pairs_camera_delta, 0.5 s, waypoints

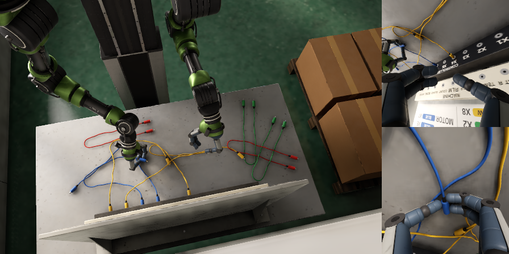R -224 148 1344, 21 43 88, 32 -88 36, 9, tips 0 -15 129, 12 9 130, -12 13 131. L 41 88 1140, -30 73 61, 83 52 -22, 25, tips 0 22 129, 12 -20 130, -12 -20 130. Base. Camera 2153, 0 -38 -93

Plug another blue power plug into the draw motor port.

R: position x=+0 y=+1 z=+1 grip=-9 thumb thumb_x=+0 thumb_y=+12 thumb_z=-6 index index_x=+0 index_y=-6 index_z=-3 middle middle_x=+0 middle_y=-10 middle_z=-4 | L: position x=+0 y=+0 z=+0 grip=-1 thumb thumb_x=+0 thumb_y=+1 thumb_z=+0 index index_x=+0 index_y=-1 index_z=+0 middle middle_x=+0 middle_y=+0 middle_z=+0 | base forward=+0 left=+0 turn_left=+0.0
